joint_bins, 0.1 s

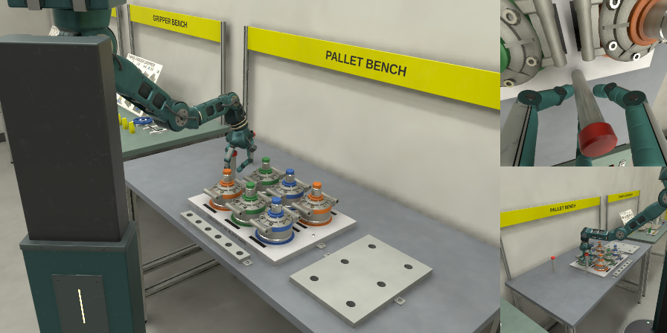R joints 37 41 51 -21 -77 -126, 491 -327 82, 0 23 -97, -1 97 23, 33, tips 0 -25 152, 21 12 152, -21 12 152. Torso joints 811. Base. Camera -1010 -385 764, 91 0 -41, 1 -100 2

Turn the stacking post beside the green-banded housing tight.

129 125 135 143 136 89 57 128 128 128 128 128 128 128 128 128 128 128 128 128
